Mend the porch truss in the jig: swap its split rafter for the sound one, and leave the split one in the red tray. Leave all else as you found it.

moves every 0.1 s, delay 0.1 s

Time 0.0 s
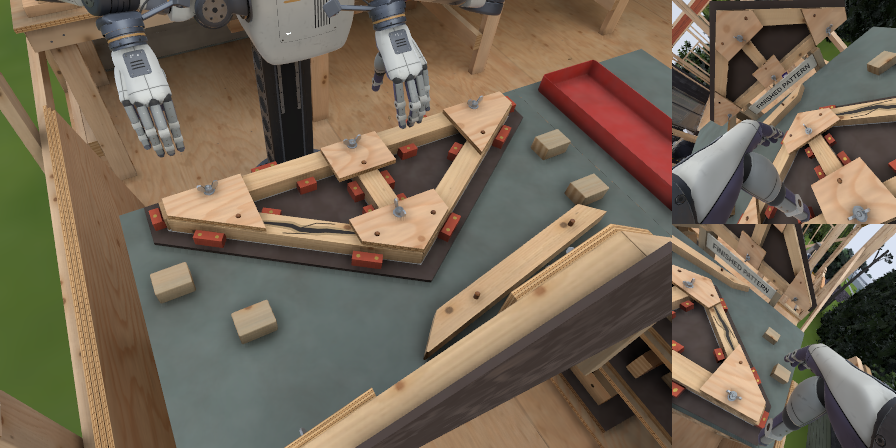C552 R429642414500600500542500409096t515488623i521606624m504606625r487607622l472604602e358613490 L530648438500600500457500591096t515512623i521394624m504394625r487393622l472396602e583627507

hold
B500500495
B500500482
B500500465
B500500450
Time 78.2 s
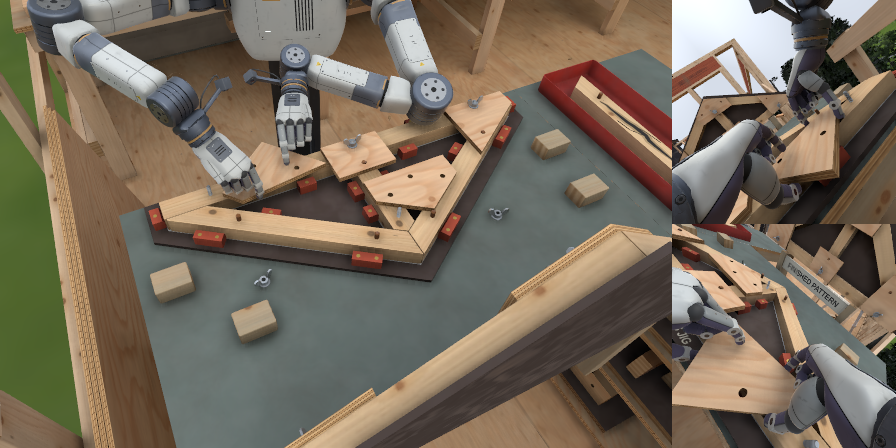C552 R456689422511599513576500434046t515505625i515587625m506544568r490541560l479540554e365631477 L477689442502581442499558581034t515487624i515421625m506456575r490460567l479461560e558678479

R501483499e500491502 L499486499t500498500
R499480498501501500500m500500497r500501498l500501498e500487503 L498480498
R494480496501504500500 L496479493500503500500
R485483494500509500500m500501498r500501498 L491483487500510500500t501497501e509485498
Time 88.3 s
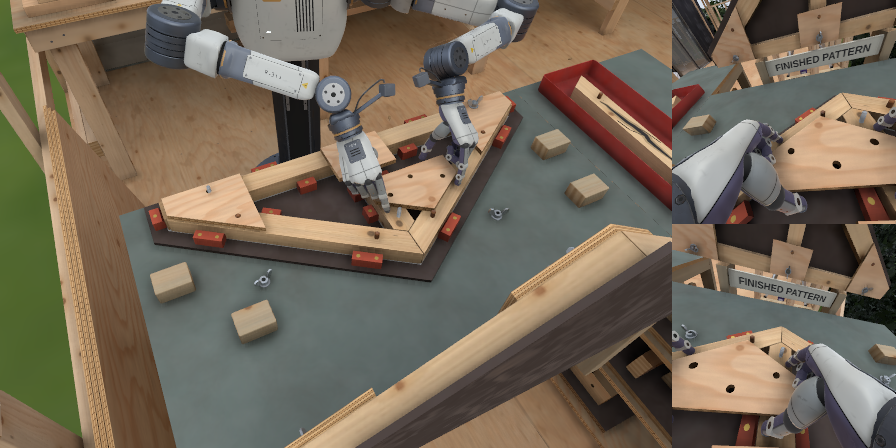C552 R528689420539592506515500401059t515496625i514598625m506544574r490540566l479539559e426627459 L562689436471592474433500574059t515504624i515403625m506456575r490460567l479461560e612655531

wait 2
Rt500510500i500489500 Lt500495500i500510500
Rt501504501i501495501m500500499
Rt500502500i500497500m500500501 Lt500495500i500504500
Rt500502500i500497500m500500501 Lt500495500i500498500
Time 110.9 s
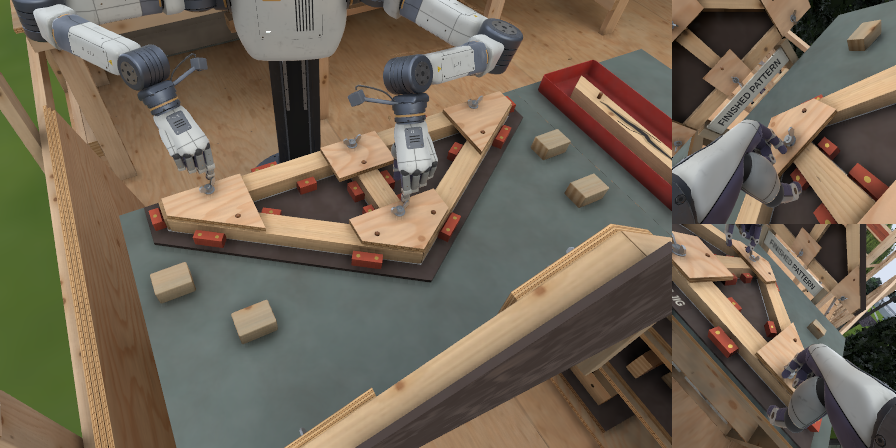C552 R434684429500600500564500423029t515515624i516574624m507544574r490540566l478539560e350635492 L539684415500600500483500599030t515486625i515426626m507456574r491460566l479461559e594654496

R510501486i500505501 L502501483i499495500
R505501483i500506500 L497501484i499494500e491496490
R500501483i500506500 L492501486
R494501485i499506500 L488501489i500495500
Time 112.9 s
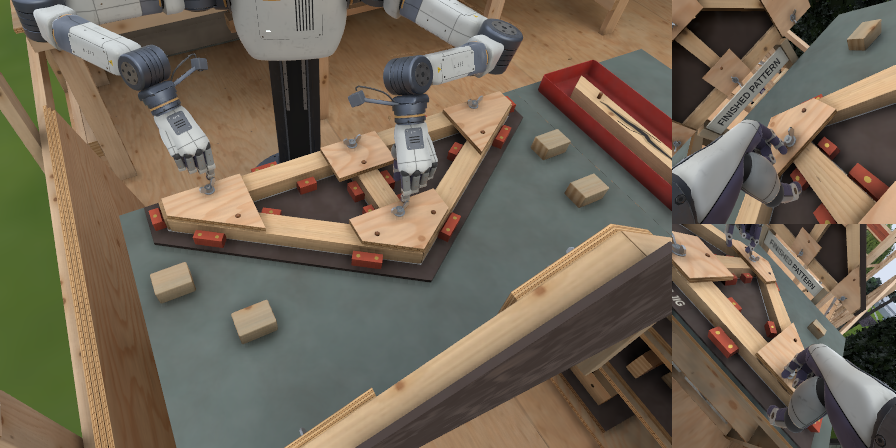C552 R434684428500600500564500423029t515515624i515574625m507544574r490540566l478539560e350635492 L539684415500600500483500599029t515486625i516428625m507456574r491460566l479461559e594654496

R510501486i501504501 L502501483i498494500e494497493
R504501483i501506501 L497501484i499492501e491497490
R499501483i500506500 L492501486i499492501e489497488
R494501485i499507500 L487501489i500493501
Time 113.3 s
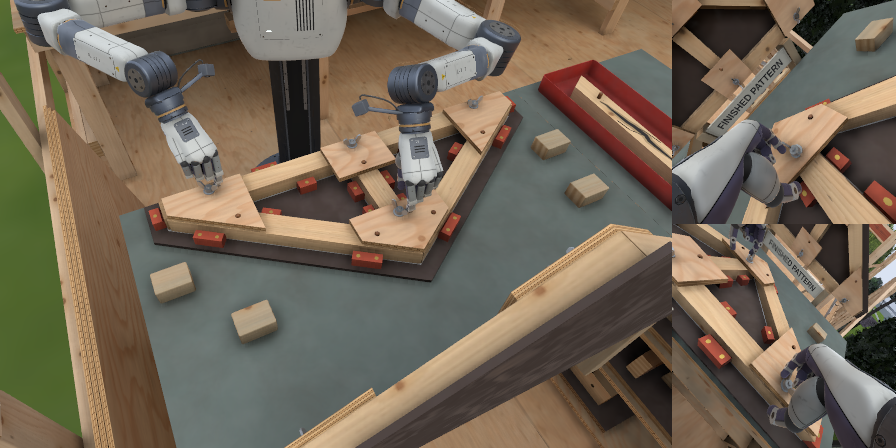C552 R437684422500600501565501424030t515515624i517577626m507544574r490540566l478539560e353635488 L538684408500600500482500598032t515486625i514421625m507456574r491460566l479461559e590653492

R490500487 L484500493
R487500491i498505500 L484500499i501497500
R485500496 L485500504
R484500500 L487500508i501500500
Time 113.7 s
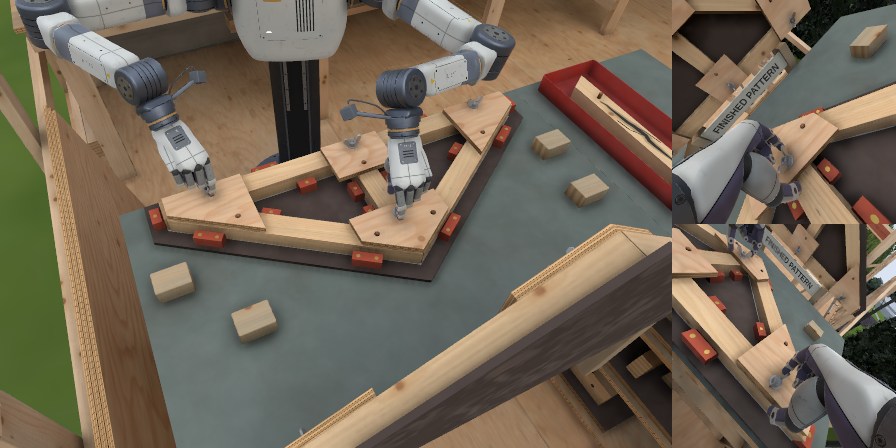C552 R432684419500600501565500424033t515515624i515583626m507544574r490540566l478539560e352636489 L532684408500600500482500598035t515486625i514416625m507456574r491460566l479461559e587653489

R485500504 L489500511i502502500
R489500508i499498499 L493500512i502504500
R492500509i499496499 L497500512
R495500509i500495499 L500500510i501507500
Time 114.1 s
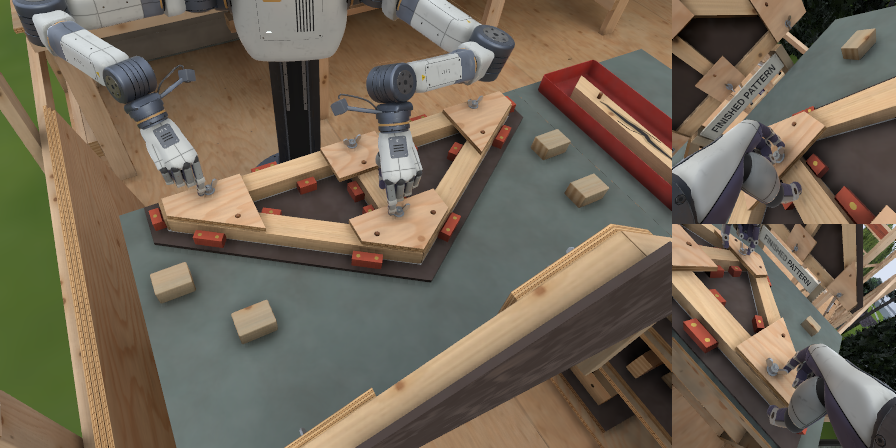C552 R428684421500600500565500424035t515515624i514586625m507544574r490540566l478539560e349637493 L530684412500600499482501598036t515486625i515414625m507456574r491460566l479461559e588654490

R497500509i500492500 L502500509i501508500
R499499507i501492500 L502499507i501511499
R500499505i501491500 L501499505501500500500i500512499
R500500504i501490500 L501500504i500514499
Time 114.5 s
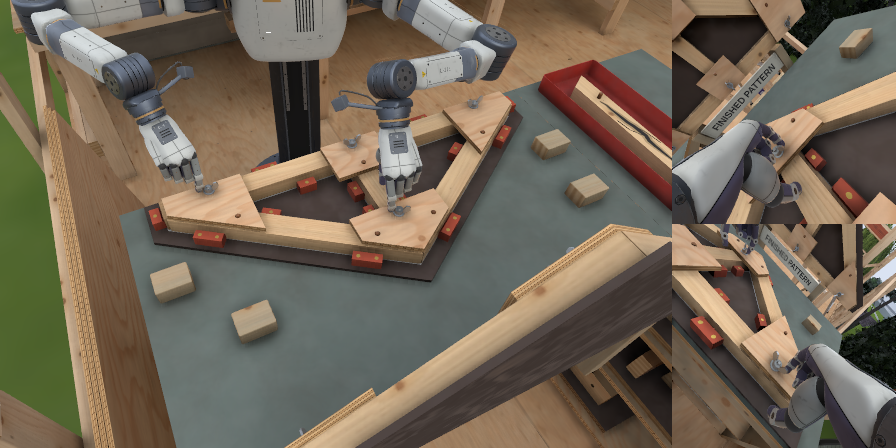C552 R427684423500600500564500423034t515515624i514584625m507544574r490540566l478539560e348637495 L530684413500600500483500598037t515486625i516413625m507456574r491460566l479461559e589654491

Ri502489500 Li500516499
Ri502489500 L501499504i500517499
Ri502489500 Li500518499
Ri502488500 Li500519499
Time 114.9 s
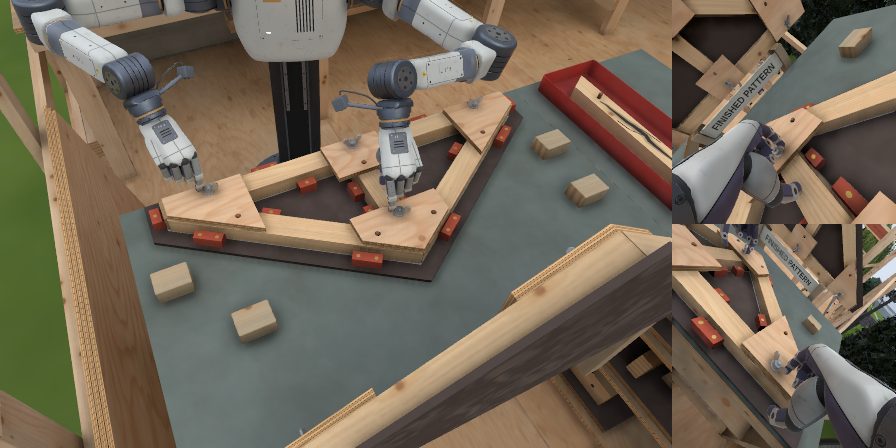C552 R427684423500600500564500423033t515515624i514582625m507544574r490540566l478539560e348637495 L530684413500600500483500599036t515486625i516415625m507456574r491460566l479461559e589654491

Li500520499
R500499505i502488499 Li500520498
R500500508i502488499 Li500521498
R500500509i502487499
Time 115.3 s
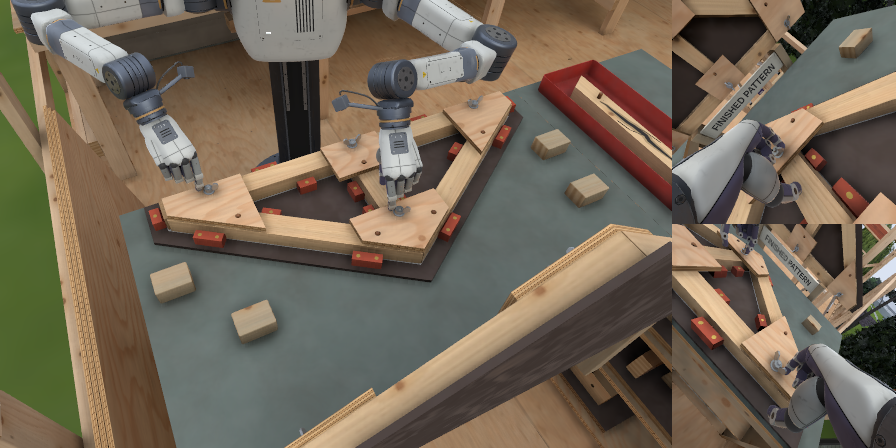C552 R427684423500600500564500423033t515515624i515581626m507544574r490540566l478539560e348637495 L530684413500600500483500599035t515486625i515417625m507456574r490460566l479461559e589654491

Li501521497
R501499507 Li502521497
Ri502486498 Li502522497
Ri502485498
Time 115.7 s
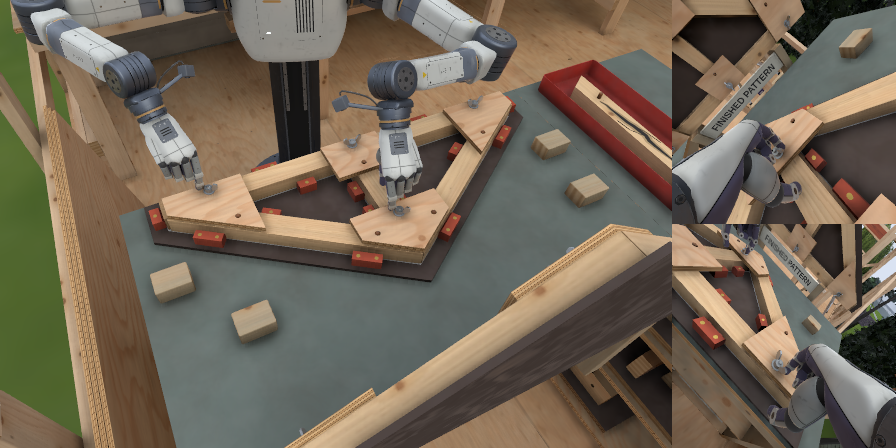C552 R427684424500600500564500423033t515515624i514582626m507544574r490540566l478539560e347637495 L530684413500600500483500599034t515486625i515418625m507456574r491460566l479461559e589654491

Li501522497
Rt500496501i503488499 Lt500504500i501518498
R501498503t500484500i503501501e501496499 L501498503t500516500i500505501
R502496500t500480500i503509502 L500496498t500519500i499498503
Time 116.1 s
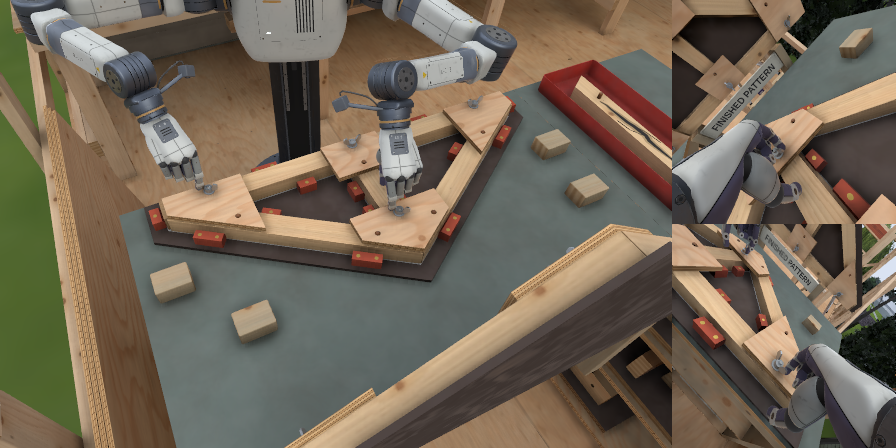C552 R427684424500600500564500423039t515509625i515583625m507544574r490540566l478539560e347637495 L530684413500600500483500599039t515491625i515419626m507456574r491460566l479461559e589654491

R502484499t500485500i503511502 L500485497i499495502
R502471499i502511500 L501471498i500492500
R500462504i499508499 L501462504i501488498
R500460513 L499460513i501488498e502479500
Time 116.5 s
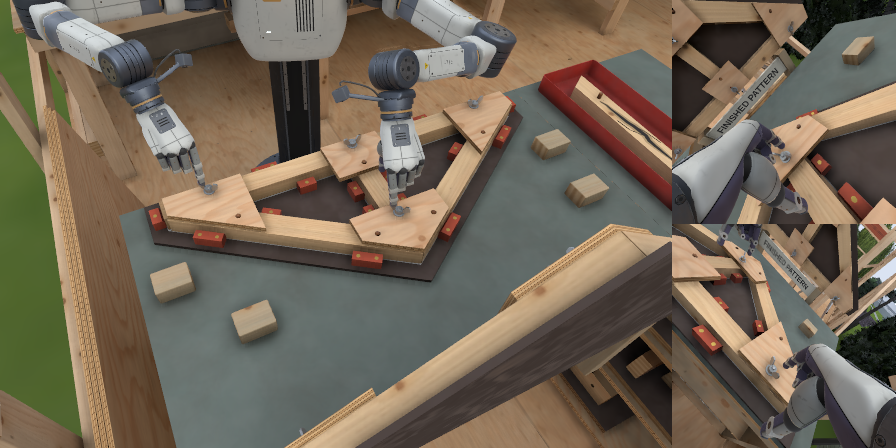C552 R428674424500600500564500423061t515494625i517596627m507544574r490540566l478539560e348633495 L530674413500600500482500598058t515506625i515410627m507456574r491460566l479461559e587650489

R498465528i498503499e492490515 L497466528
R497475542e487493523 L497475542i500496499
R496482549 L497482549
R496487550 L497487550
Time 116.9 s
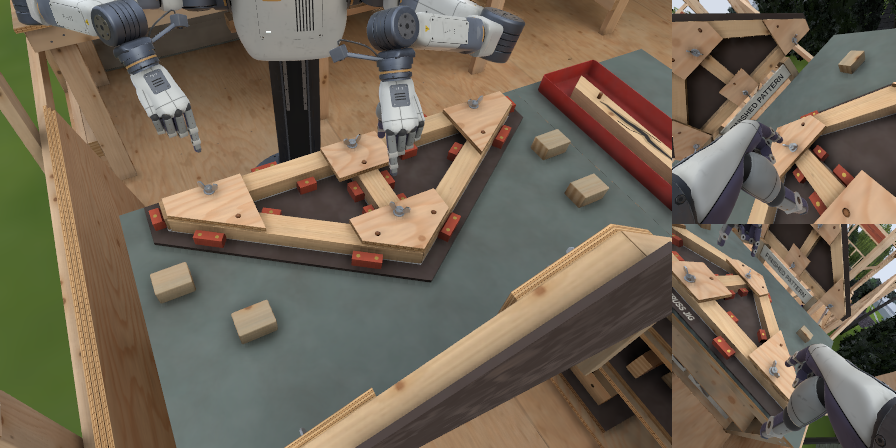C552 R426662439500600500564500423062t515494625i515599626m507544574r490540566l478539560e344631503 L529663428500600499482500598062t515506625i515401626m507456574r491460566l479461559e592643493

R497490542 L497490542
R498493531 L497493532
R499496517 L498496518
hold
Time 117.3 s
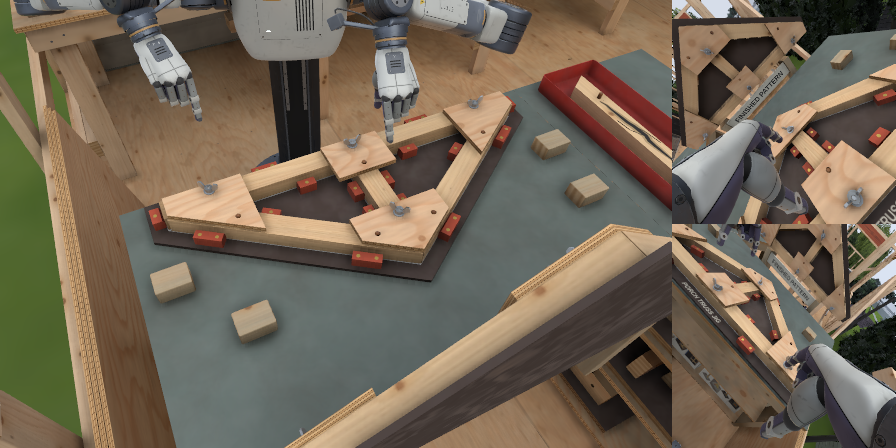C552 R425659453500600500564500423062t515494625i515599626m507544574r490540566l478539560e340633511 L528659442500600499482501598062t515506625i515401625m507456574r491460566l479461559e595642497

hold
R500500499
L500500500
hold
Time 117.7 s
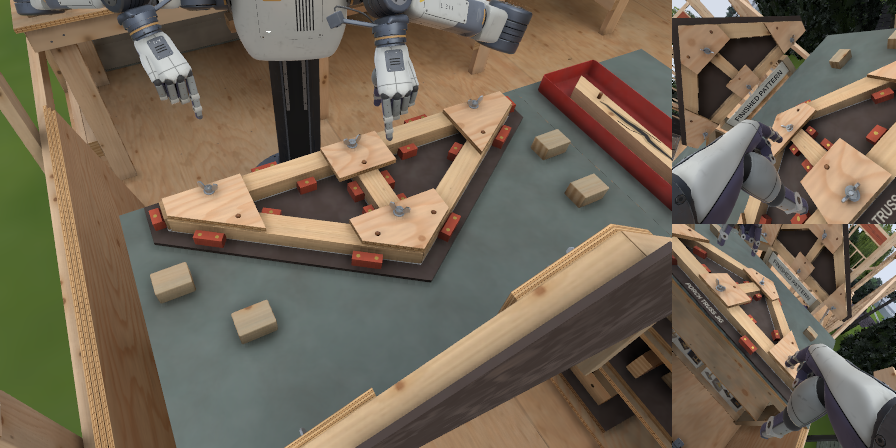C552 R425659453500600500564500424062t515494625i515599626m507544574r490540566l478539560e340633511 L528659442500600500482500598062t515506625i515401625m507456574r490460566l479461559e595642496

hold
hold
hold
hold
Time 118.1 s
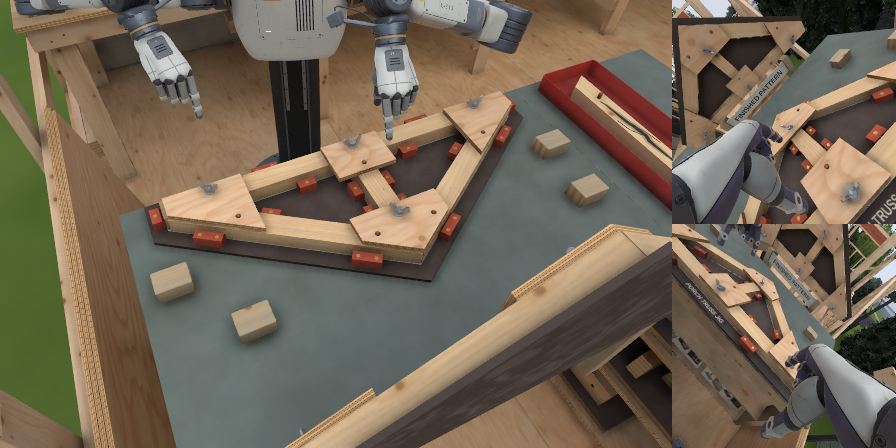C552 R425659453500600500564500424062t515494625i515599626m507544574r490540566l478539560e340633511 L528659442500600500483500598062t515506625i515401625m507456574r491460566l479461559e595642497

hold
hold
hold
hold
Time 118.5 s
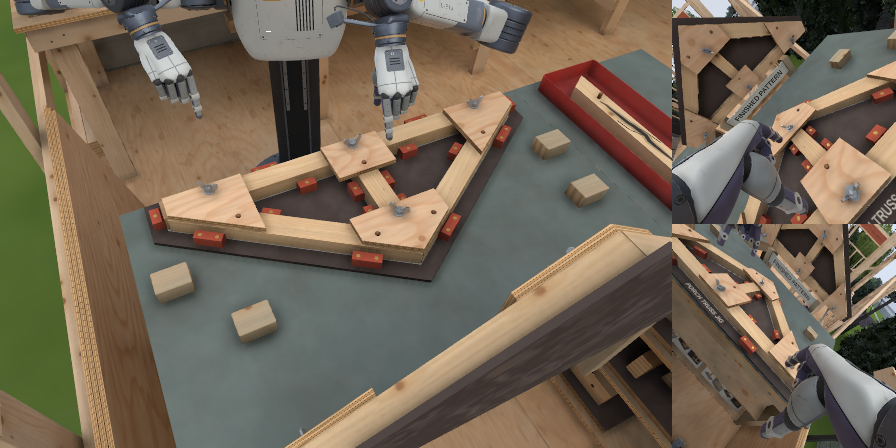C552 R425659453500600500564500424062t515494625i515599626m507544574r490540566l478539560e340633511 L528659442500600500482500598062t515506625i515401625m507456574r490460566l479461559e595642497

done
